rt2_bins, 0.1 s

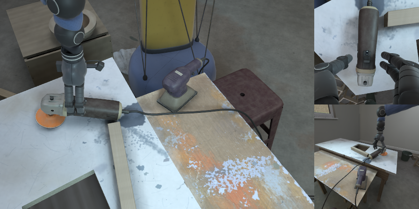R 735 -518 188, -2 -9 -100, 98 -18 0, 79, tips 0 -51 176, 15 50 178, -15 50 179. Camera 1474 -424 997, -62 14 -77, 22 98 0

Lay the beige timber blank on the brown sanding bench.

0 130 130 139 128 128 132 122 128 128 128 128 128 128 128 128 128
